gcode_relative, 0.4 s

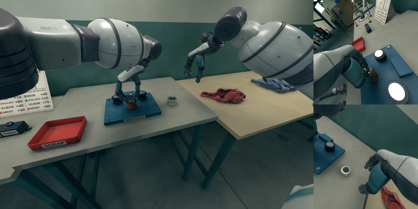R 655 -504 192, 1 1 -100, 99 -17 1, 66, tips 21 15 153, 30 101 155, 6 102 154. L 775 -186 108, 0 -1 -100, -8 -100 1, 44, tips 20 -24 153, 29 -89 155, 6 -89 154. Camera 254 -45 397, 72 -42 -56, -51 -86 0

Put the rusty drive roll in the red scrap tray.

T1 G91 G1 X0.0 Y0.0 Z0.0 A0.0 B0.0 C0.0 S66.8
T2 G91 G1 X0.3 Y0.1 Z4.8 A0.1 B-0.1 C6.6 S29.0
T2 M100 (thumb) 1.6 0.2 0.1
